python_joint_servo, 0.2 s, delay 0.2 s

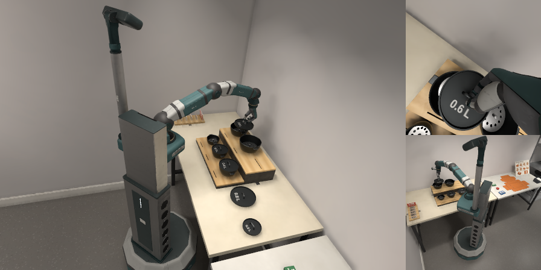R joints 24 62 47 69 25, 661 -241 223, -37 44 -81, 54 -61 -58, 0, tips 16 39 123, 16 56 126, 6 45 63. Torso joints 753. Base. Camera -819 -778 1151, 71 42 -57, 55 -83 7
arm.servo_j([0.425, 1.086, 0.825, 1.202, 0.430])
arm.gripper.move(0.000)
arm.move_thumb(0.016, 0.039, 0.123)
arm.move_index(0.016, 0.056, 0.126)
arm.move_middle(0.006, 0.045, 0.063)
torso.move(0.753)
base.move(0.000, 0.000, 0.000)

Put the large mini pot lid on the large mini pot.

arm.servo_j([0.429, 1.085, 0.823, 1.205, 0.427])
arm.move_thumb(0.017, 0.048, 0.120)
arm.move_index(0.018, 0.044, 0.121)
base.move(-0.003, 0.000, 0.058)
